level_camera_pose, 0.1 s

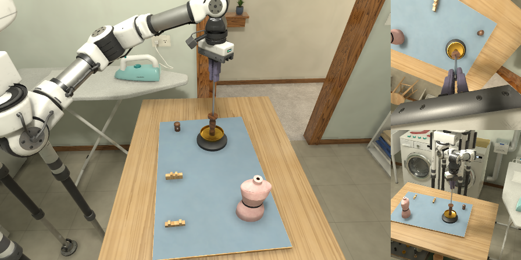R 57 372 703, 0 100 0, -68 0 74, 7. Base. Camera 680, -1 65 76, 100 2 0
R514593426500600500432500574007 B500500500

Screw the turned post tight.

R514593426500600500461500592019
